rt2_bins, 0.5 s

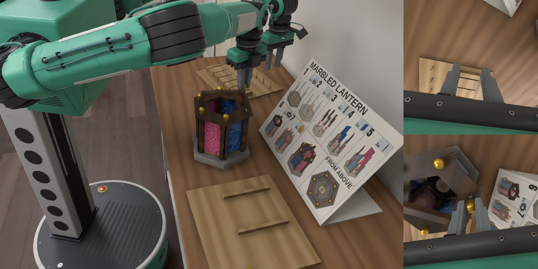R 566 72 222, 0 0 -100, 71 71 0, 15. L 652 275 194, -1 0 -100, -75 -66 1, 33. Base. Camera 599 -825 740, -14 77 -63, 98 18 1

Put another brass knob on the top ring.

0 127 128 109 128 128 128 255 128 128 128 128 128 128 178 128 128 128
